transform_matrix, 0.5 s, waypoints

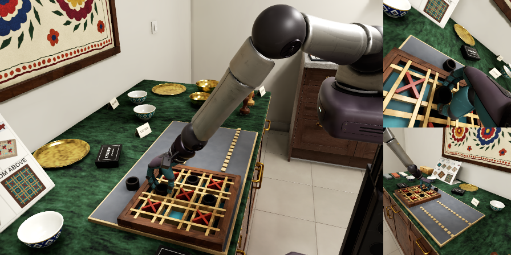R 582 196 55, 0 0 -100, 98 -21 0, 39, tips 15 17 124, 24 72 125, 5 71 125, -10 43 56, -22 42 51. Base. Camera 256 861 643, 28 -84 -46, -95 -32 -1
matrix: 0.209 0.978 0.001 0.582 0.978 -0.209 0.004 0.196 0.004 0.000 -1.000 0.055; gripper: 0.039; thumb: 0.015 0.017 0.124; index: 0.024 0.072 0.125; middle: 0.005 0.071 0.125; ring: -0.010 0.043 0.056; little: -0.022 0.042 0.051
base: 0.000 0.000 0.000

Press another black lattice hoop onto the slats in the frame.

matrix: 0.208 0.978 0.001 0.582 0.978 -0.208 0.000 0.196 0.000 0.001 -1.000 0.076; gripper: 0.052; thumb: 0.015 0.013 0.124; index: 0.023 0.079 0.125; middle: 0.007 0.079 0.125; ring: -0.010 0.042 0.061; little: -0.022 0.041 0.055
